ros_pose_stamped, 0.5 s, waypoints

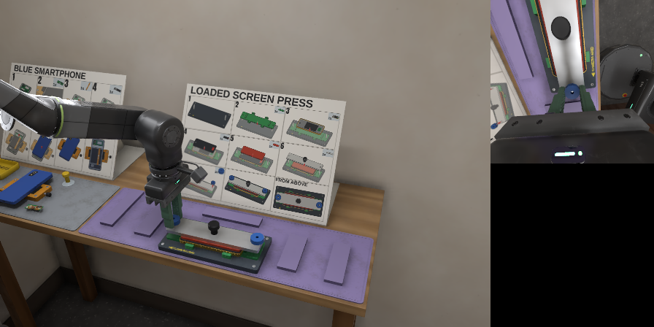R 503 -114 55, 0 0 -100, -98 -20 0, 27. Base. Camera -33 -709 677, 69 50 -52, 57 -82 -3
pose: {position: {x: 0.5029, y: -0.1137, z: 0.0551}, orientation: {x: -0.774, y: 0.634, z: -0.001, w: 0.000}}
gripper: {position: 0.0269}
base: {forward: 0.0000, left: 0.0000, turn_left: 0.000}

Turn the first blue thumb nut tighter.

pose: {position: {x: 0.5028, y: -0.1135, z: 0.0554}, orientation: {x: -0.644, y: 0.765, z: 0.000, w: 0.000}}
gripper: {position: 0.0003}
base: {forward: 0.0001, left: 0.0001, turn_left: 0.000}
